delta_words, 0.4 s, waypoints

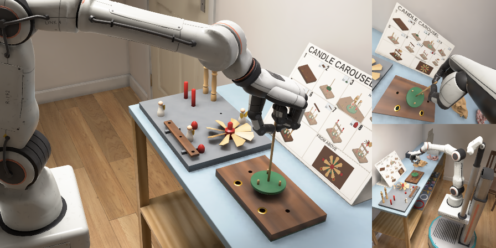R 216 589 906, 9 100 2, 97 -9 24, 0, tips 24 54 154, 26 76 157, 10 63 89, -15 61 80, -31 59 73. Base. Camera 1609, 0 53 85, 100 0 0

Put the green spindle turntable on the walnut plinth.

R right 1 down 3 near 2 open 1t501508497i502492495m500500500r500500500l501500500 B500500500
